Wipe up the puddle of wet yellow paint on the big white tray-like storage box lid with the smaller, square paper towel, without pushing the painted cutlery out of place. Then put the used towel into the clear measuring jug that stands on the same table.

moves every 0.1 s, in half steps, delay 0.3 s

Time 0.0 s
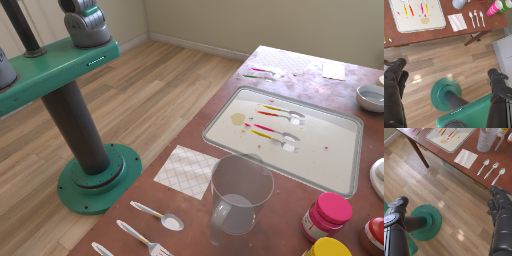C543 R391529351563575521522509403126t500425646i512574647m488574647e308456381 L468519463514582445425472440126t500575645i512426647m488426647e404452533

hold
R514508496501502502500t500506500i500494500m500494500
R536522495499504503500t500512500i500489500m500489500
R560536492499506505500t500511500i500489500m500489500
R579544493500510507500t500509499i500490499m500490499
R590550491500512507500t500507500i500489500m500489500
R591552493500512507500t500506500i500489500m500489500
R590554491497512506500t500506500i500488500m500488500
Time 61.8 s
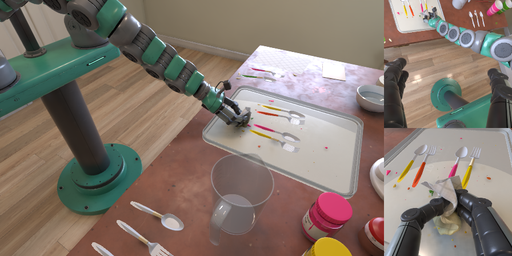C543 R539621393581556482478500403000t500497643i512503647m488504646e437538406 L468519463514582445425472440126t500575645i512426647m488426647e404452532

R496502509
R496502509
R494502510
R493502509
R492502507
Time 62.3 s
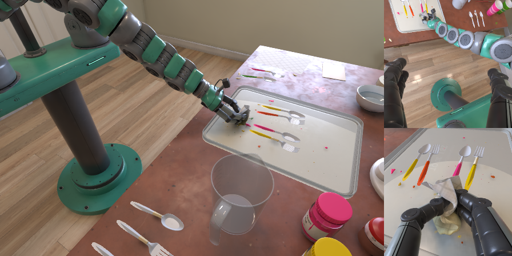C543 R538621396581555482478500403000t500497643i512503647m488504646e437538408 L468519463514582445425472440126t500575645i512426647m488426647e404452533

R492502507
R493502509
R495502507
R495502507
R492502507
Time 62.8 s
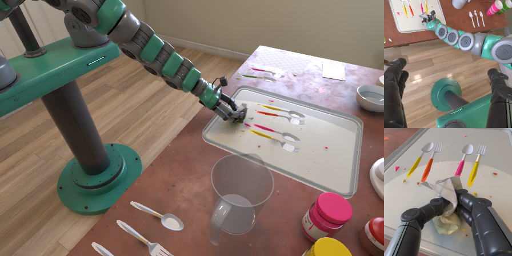C543 R536621398581555482478500402000t500497643i512503647m488504646e437537408 L468519463514582445425472440126t500575645i512426647m488426647e404452533

R492502507
R492502507
R492502507
R492502507
R491502505
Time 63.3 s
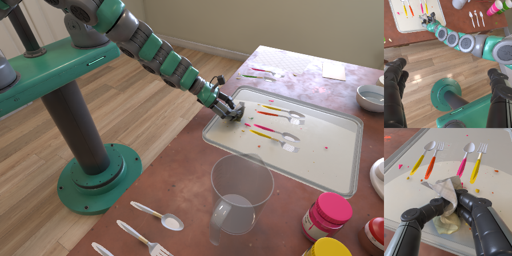C543 R535621400581555482478500403000t500497643i512503647m488504646e436536408 L468519463514582445425472440126t500575645i512426647m488426647e404452533

R491502505
R490502503
R490502499
R491502496
R493502492
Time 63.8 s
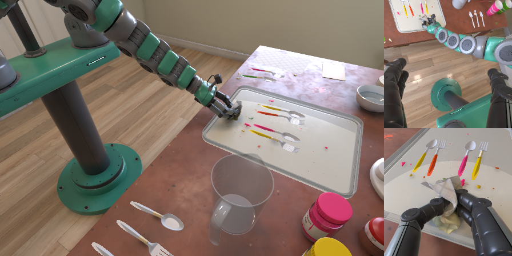C543 R533621402581555482478500402000t500497643i512503647m488504646e435535408 L468519463514582445425472440126t500575645i512426647m488426647e404452533

R494502490
R494502490
R496502489
R496502489
R495502487
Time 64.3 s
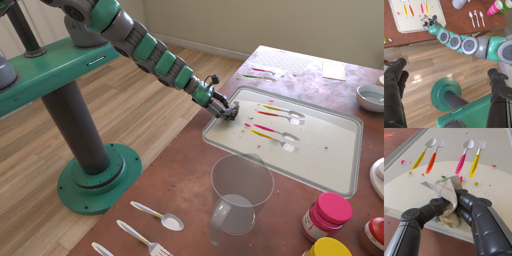C543 R530621401581555482478501402000t500497643i512503647m488504646e433535406 L468519463514582445425472440126t500575645i512426647m488426647e404452533

R496502489
R496502489
R496502489
R496502489
R497502490
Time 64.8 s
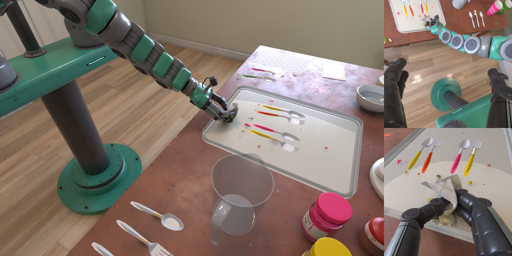C543 R529621398581556482478501403000t500496643i512503647m488504646e432534403 L468519463514582445425472440126t500575645i512426647m488426647e404452533

R497502490
R498502492
hold
hold
hold
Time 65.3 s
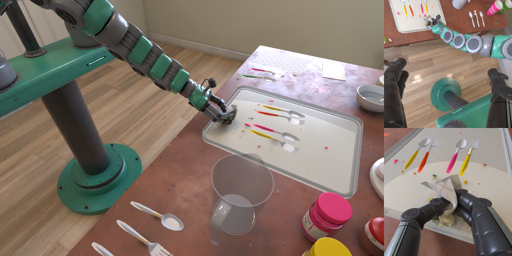C543 R528621396581555482478501402000t500497643i512503647m488504646e431534401 L468519463514582445425472440126t500575645i512426647m488426647e404452533

hold
hold
hold
hold
hold
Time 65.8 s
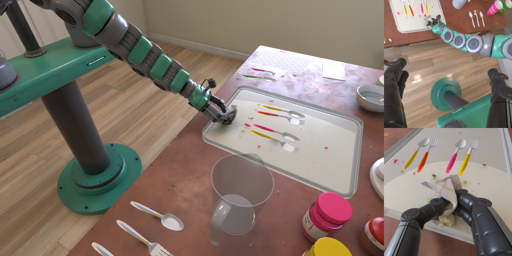C543 R528621396581556482478501402000t500497643i512503647m488504646e431534400 L468519463514582445425472440126t500575645i512426647m488426647e404452533

hold
hold
hold
hold
R499478498
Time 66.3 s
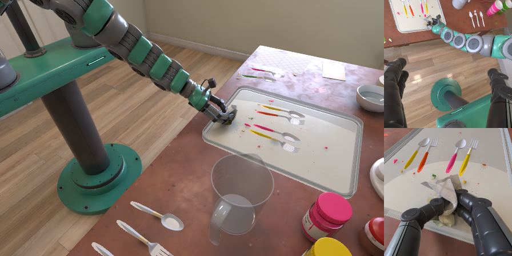C543 R528621396581556482478501402000t500497643i512503647m488504646e431534400 L468519463514582445425472440126t500575645i512426647m488426647e404452533

R498452497
R493428488
R480422474
R463436450
R448458431
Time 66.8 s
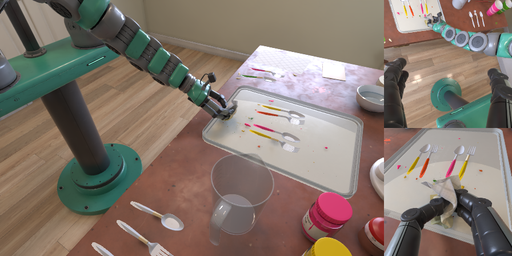C543 R527614396581555482478500403000t500497643i512503647m488504646e430530399 L468519463513582445425472440126t500575645i512426647m488426647e404452532

R437478421501500502500
R439480420t500526482
R447486429
R456488440
R468490454498500501500
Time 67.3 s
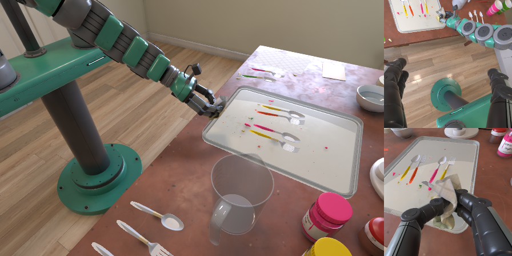C543 R516602382581555481477500403000t500497643i512503647m488504646e418518383 L468519463513582444425471440126t500575645i512426647m488426647e404452533

R477494469t500524484i500477486m500477487
R489498485t500519489i500481490m500481490
Rt500514493i500486493m500486493
Rt500511494i500488494m500488494
hold
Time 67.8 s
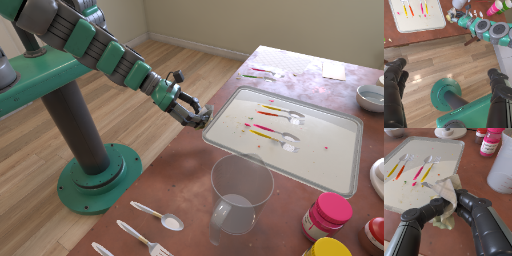C543 R505599368581556481477499403000t500497643i512503647m488504646e406516369 L468519463513582444425472440126t500575645i512426647m488426647e404452533

hold
hold
hold
hold
hold
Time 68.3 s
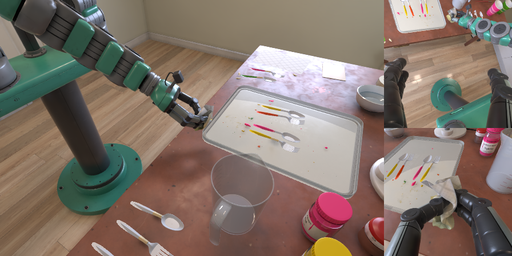C543 R505599367581556481477499403000t500496643i512504647m488504647e406516369 L468519463514582445425472440126t500575645i512426647m488426647e404452533

hold
hold
hold
R505482485500504500500
R511462468500510500500
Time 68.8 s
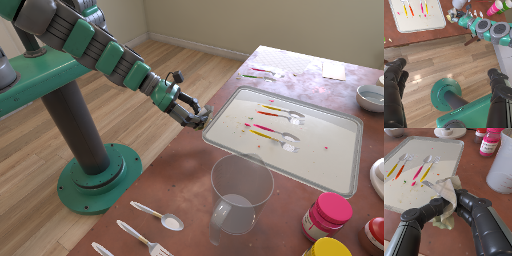C543 R505599367581556481477499403000t500496643i512504647m488504647e406516369 L468519463514582445425472440126t500575645i512426647m488426647e404452533

R519444449500516500500
R525432439499520498500
R527424431499522498500
R528426430499524498500t500513493i500487493m500487493
R528436430499524498500e535458535
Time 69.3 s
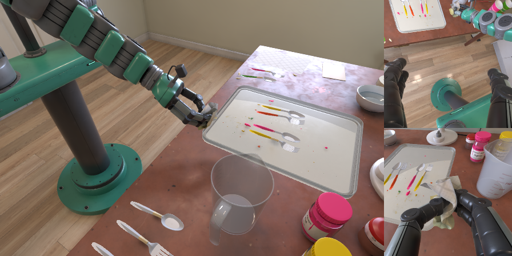C543 R508590360579556475470500405000t500496643i512504647m488504647e408509371 L468519463514582445425472440126t500575645i512426647m488426647e404452532

R529442427498524497500t500517490i500483491m500483491e532474523
R530450424499522498500t500520488i500480489m500480489e530490508
R534456420499520498500t500523485i500478487m500478487e529504490
R534468413498520497500t500526482i500475485m500475485
R538476406498522497500t500527482
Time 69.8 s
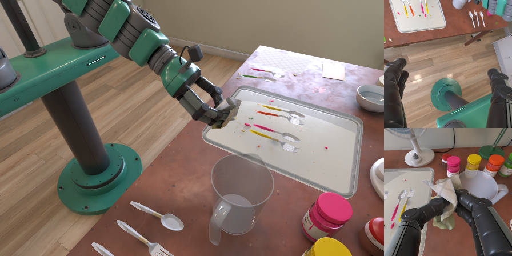C543 R516573340572555458450500413000t500496643i512504647m488504647e416496380 L468519463514582445425472440126t500575645i512426647m488426647e404452532

R536484414498520497500
R528492426499518498500
R521496441497514499500
R515496454496510498500
R509502472
